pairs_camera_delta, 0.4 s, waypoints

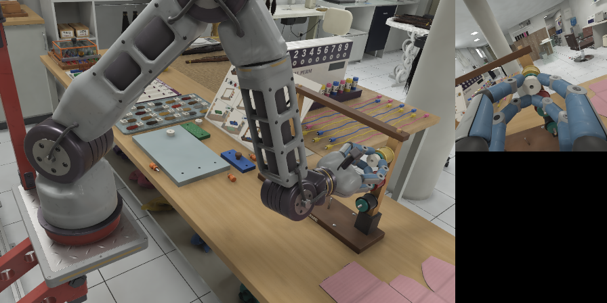R 313 25 807, 81 -22 55, 50 74 -45, 17, tips 18 -16 146, 18 17 146, -18 5 142, -18 -5 142. Base. Camera 648, 8 -86 -51

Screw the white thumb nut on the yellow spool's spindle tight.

position x=+0 y=+2 z=+1 rotation rx=+0.3 ry=-0.3 rz=+0.4 grip=-11 thumb thumb_x=+1 thumb_y=+2 thumb_z=-1 index index_x=+0 index_y=-3 index_z=-1 middle middle_x=+0 middle_y=+0 middle_z=+1 ring ring_x=+0 ring_y=+0 ring_z=+1 | base forward=+0 left=+0 turn_left=+0.0
